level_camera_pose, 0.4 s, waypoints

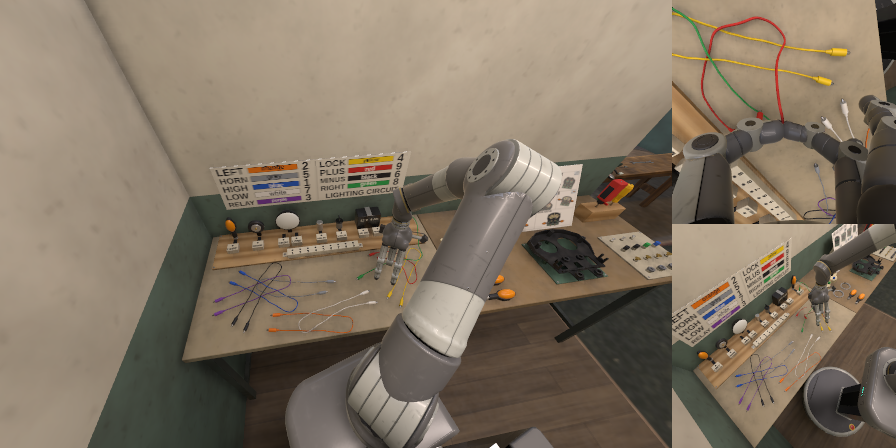R 212 776 578, -4 99 -10, -36 -11 -93, 0, tips 0 -11 159, 30 95 176, 0 7 162, -30 95 176. Base. Camera 890, 0 71 71, 100 0 0
R553694395496599490464489407000t500500500i500500500m500500500r500500500 B500500500

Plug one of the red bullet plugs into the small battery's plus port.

R563707401496599490464489407000t500505497i500501500m500490494
